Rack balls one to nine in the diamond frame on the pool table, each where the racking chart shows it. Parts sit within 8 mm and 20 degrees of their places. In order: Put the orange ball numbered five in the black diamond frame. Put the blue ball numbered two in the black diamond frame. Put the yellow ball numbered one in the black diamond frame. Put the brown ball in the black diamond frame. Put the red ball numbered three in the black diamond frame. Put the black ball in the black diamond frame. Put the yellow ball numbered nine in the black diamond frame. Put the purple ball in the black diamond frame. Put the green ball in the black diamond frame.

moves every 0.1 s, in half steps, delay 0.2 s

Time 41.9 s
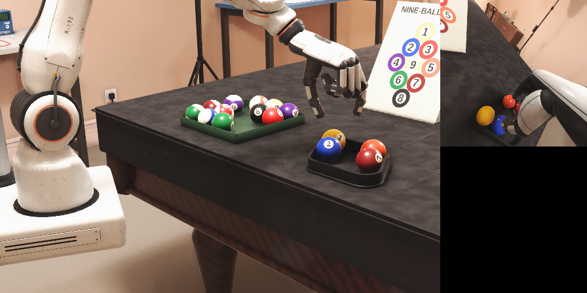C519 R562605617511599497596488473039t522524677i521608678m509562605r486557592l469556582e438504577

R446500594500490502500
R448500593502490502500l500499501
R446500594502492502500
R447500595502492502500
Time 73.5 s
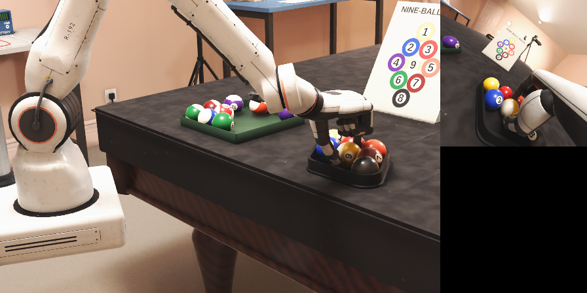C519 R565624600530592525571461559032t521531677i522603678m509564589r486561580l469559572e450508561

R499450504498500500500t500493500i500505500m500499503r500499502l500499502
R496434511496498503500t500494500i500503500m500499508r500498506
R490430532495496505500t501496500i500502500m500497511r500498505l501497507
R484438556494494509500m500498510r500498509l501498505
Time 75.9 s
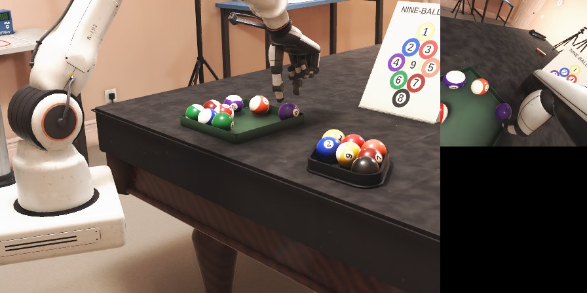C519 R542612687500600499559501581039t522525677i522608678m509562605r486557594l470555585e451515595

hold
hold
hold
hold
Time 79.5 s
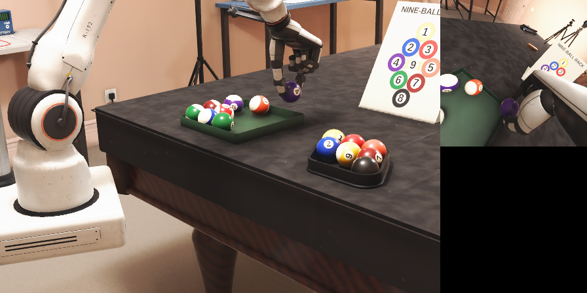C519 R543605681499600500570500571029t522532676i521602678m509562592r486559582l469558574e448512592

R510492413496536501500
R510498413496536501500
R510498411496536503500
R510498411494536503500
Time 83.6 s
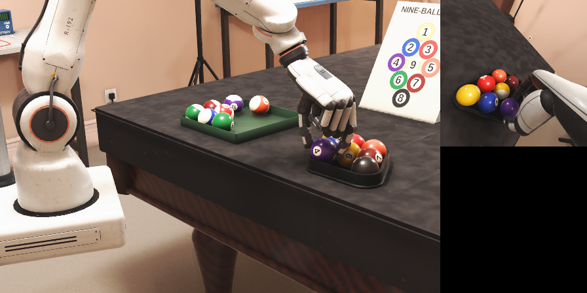C519 R553620597491599505586511450030t521532676i521603678m509564589r485561580l469560572e441505573

R498508498
hold
hold
hold
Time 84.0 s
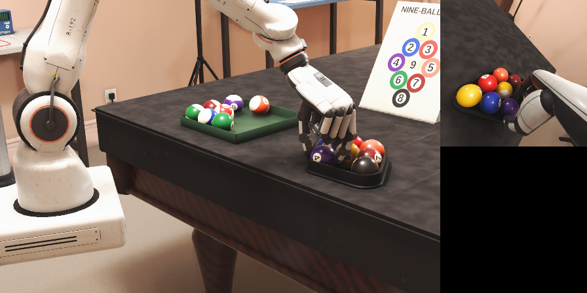C519 R552624597491599505585511449030t521532676i521603678m509564589r485561580l469560572e443505574

R498500498t501512498i502487498
Rt500501500i500499500
Rt500499500i500501500
R498498498t500498500i500501500
R498488498t500498500i500501500
R498474500t500497500i500502500
R496450503500496500500t500494500i500504500m500498506r500497504l501497503
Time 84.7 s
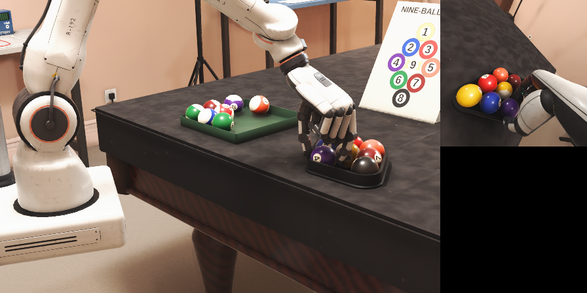C519 R552623597491599505585511449033t521530676i522605678m509564589r485561580l469560572e443505574

R492434510500490500500t500495500i500503500m500497510r501496505l500498504
R475430531500480500500m500497511r500497509l501497508
R459438554500472500500m500500509r500500506l501499505
R446458571500470500500m500501506r500500504
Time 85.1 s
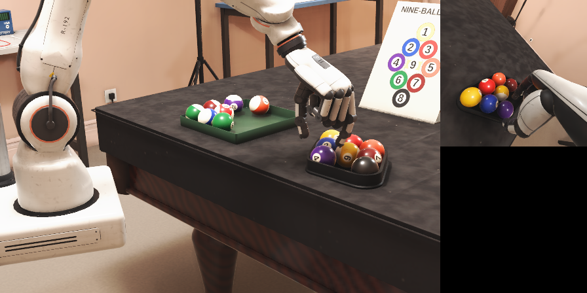C519 R551612599491599505588510454038t521525676i522608678m509562597r486558584l469557576e438503572

R441482578500468502500m500501504r500500503l500500502
R438494583502468502500r500500503l500500502
R439498585502468502500m500500501r500500503l500500502
R438500583502468502500m500500501r500500503l501500502
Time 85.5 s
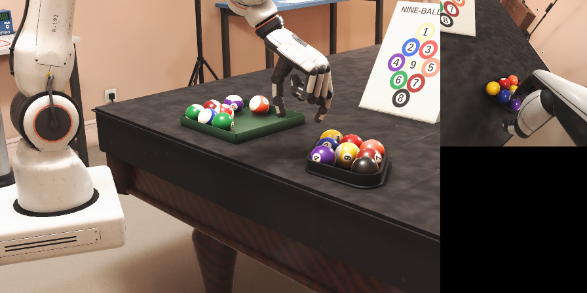C519 R540605614491600502596510475039t521525676i522608678m509562604r486557590l469556581e428501571

R438502583502468502500l501500502
R439500585502468502500
R439500585503468504500l500499501
R438500583503470504500
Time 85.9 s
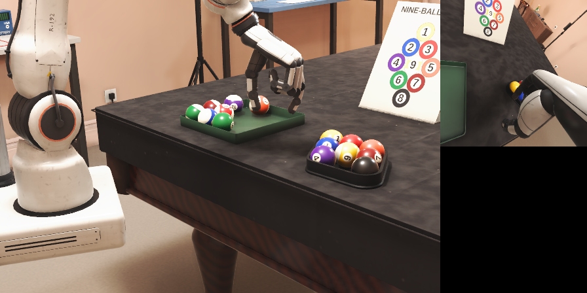C519 R526605633491600499600509499039t521525676i522608678m509562605r486557593l470556584e423500570

R439500585502468502500
R439500585502468502500
R438502583502468502500
R440506581502470502500
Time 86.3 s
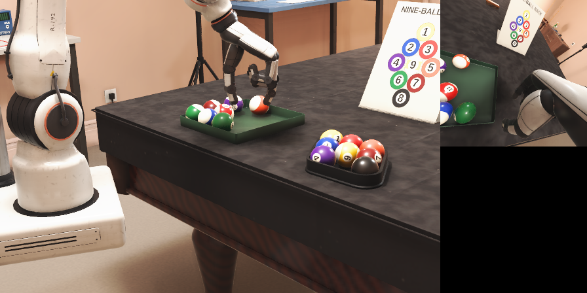C519 R513605651491600497597510522039t521525676i522608678m509562605r486557594l469555584e421500572

R445514575503472504500
R458524557503476504500
R472528536504482501500
R487520517504490501500
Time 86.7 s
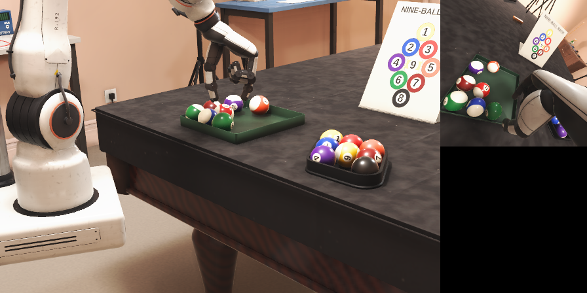C519 R501607668491599494590511542039t521525676i522608678m509562605r486557594l469555584e421500575

R495510505
R500504498502498502500
R499502496
hold
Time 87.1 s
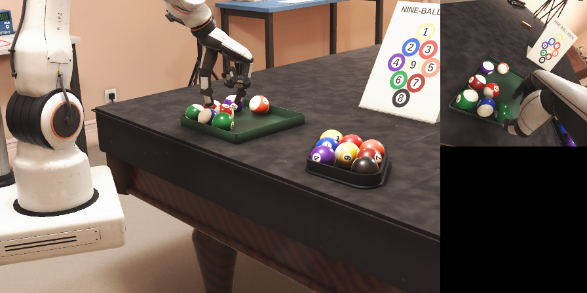C519 R498611671491599495587511549039t521525676i522608678m509562605r486557594l469555584e422501578

hold
hold
R498512498
R496526499
R496538499
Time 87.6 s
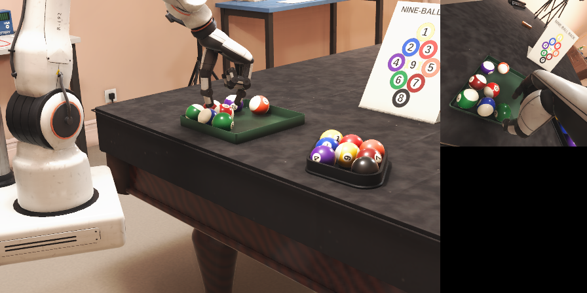C519 R498611671491599495587511549039t521525676i522608678m509562605r486557594l469555584e423501578

R495540497
R495536497
R497526496
R499510496
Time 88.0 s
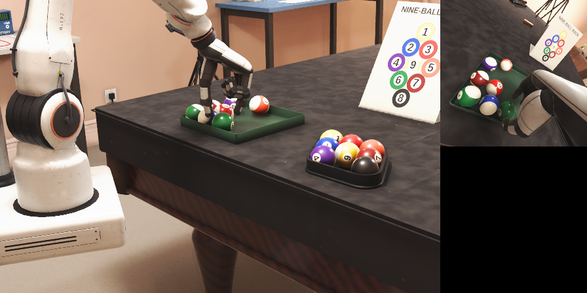C519 R498619671490599495586511549039t521525676i522608678m509562605r486557594l469555584e424502580

R499502496
hold
hold
hold
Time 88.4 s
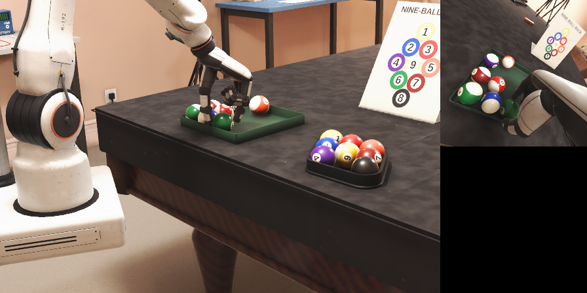C519 R497622671491599495586511549039t521525676i522608678m509562605r486557594l469555584e425502581

hold
hold
R502498498
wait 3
Rt500506500i500494500
R500500498t500512500i500488500
Rt500504500i500496500l501500500
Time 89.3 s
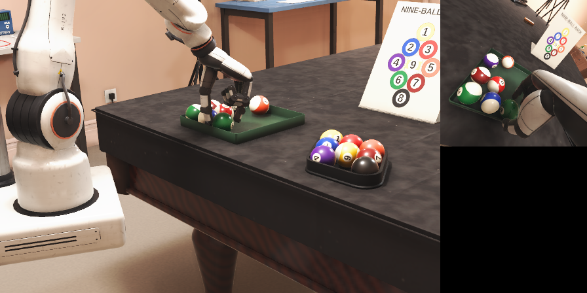C519 R498622671491599495586511549039t521525676i522608678m509562605r486557594l469555584e425502581

Rt501510498i501491498m500500497r500500497l501501498
Rt501519496i502482496m500499495r500500496l501501496
Rt502525494i503477494r500500496
Rt502523495m500500495r500500496l501501496
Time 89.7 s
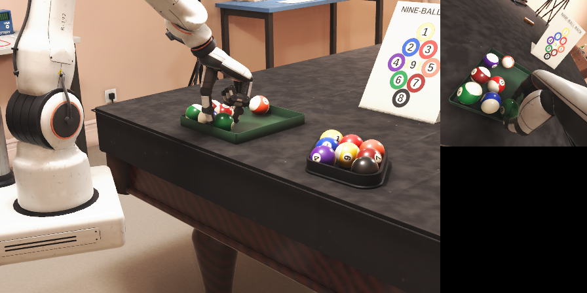C519 R498622671491599495587511549030t521531676i522602678m509562604r486557592l470556583e425502582

R500496498t502525494i502476494m500500495r500500496l501501497
R500486498i502476494r500501496l501501497
R500472498m500500496r500501496l500501497
R501448496m500500496r500501496l500501497
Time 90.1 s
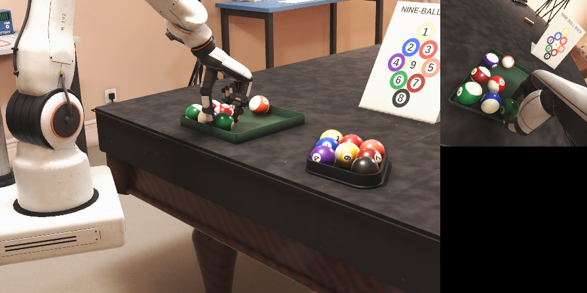C519 R498622671491599495586511549028t521532676i521601678m509561597r486557587l470557578e425502582

R504430491502500498500
R521424470503498495500m500501496r499501496l500501497
R536430444503496493500
R551454425503496495500
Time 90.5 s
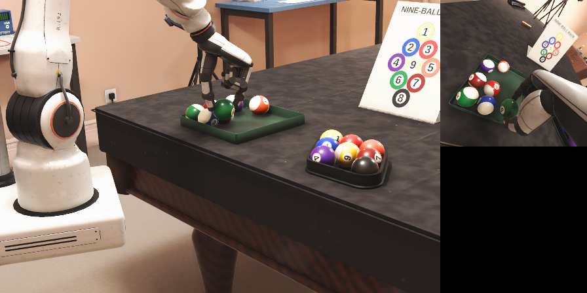C519 R499611670492600496587509549028t521532676i521601678m509561593r486558583l470558575e422501577

R558478418503496495500m500502498r500502498l500501499
R561494413505494493500
R559496414504494491500
R554496421503496493500
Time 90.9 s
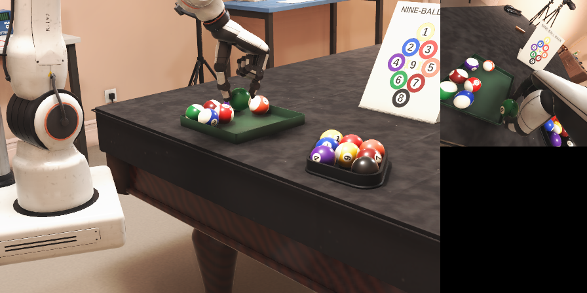C519 R510603654497600499585504552029t521532676i521601678m509564590r486560580l469560573e417499568

R551496427503498493500
R546500432503498493500
R543498435503498493500
R541496439501496494500
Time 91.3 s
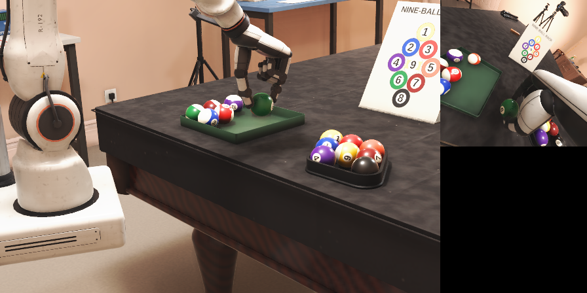C519 R522603638501600502584498555030t521532676i521601678m509564589r486560579l469560572e415499565

R540498444501496496500
R540500444503498495500
R540498442503498493500
R540496440503498493500
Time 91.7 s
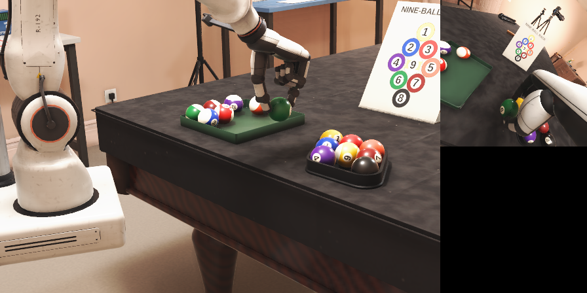C519 R532603625504600504582494557030t521532676i521601678m509564589r486560579l469560572e417499564

R543498437503498493500
R546500432503496493500
R549500428503496495500
R556498420503496493500
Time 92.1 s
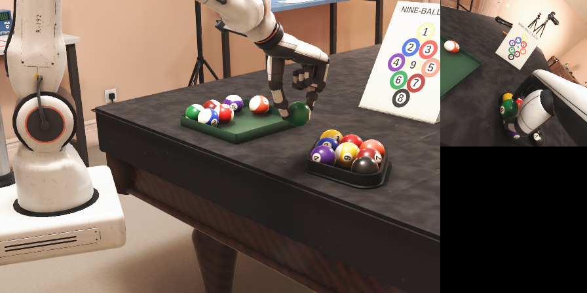C519 R541603612509599507580489558030t521532676i521601678m509564589r486560579l469560572e420499564

R557502416505496493500
R556514418505496493500
R551528425505498493500
R535538449503498493500
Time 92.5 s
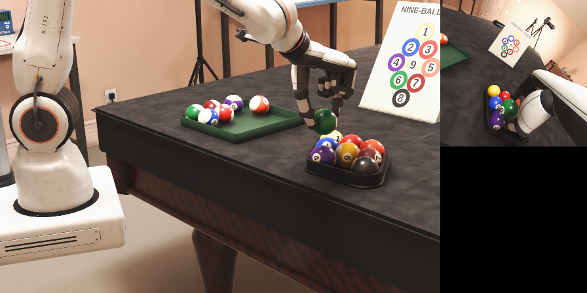C519 R554603595512599511578484561030t521532676i521601678m509564589r486560579l469560572e429500563

R517538472
R504526491499500496500
R500512498
R498500498500500498500
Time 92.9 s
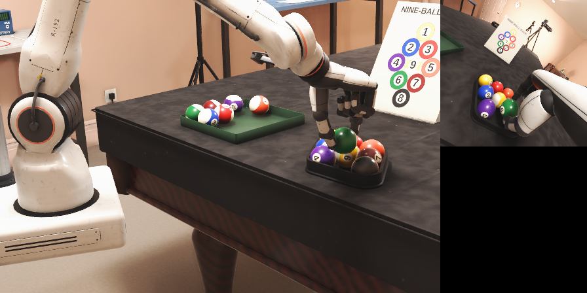C519 R561612586515598513576480562030t521532676i521601678m509564589r486560579l469560572e440503560

hold
hold
R498498500
hold
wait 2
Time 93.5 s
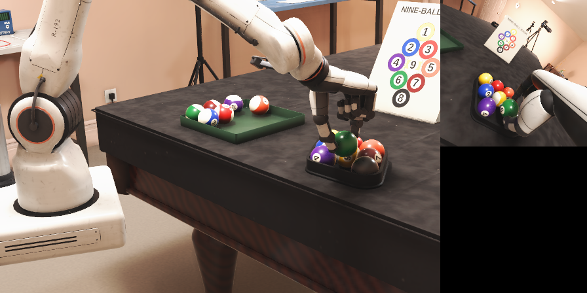C519 R561613586516598513576479562030t521532676i521601678m509564589r486560579l469560572e440504560

hold
R496498501
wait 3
R496506501
R494516503
R496524503t501525494r499501500
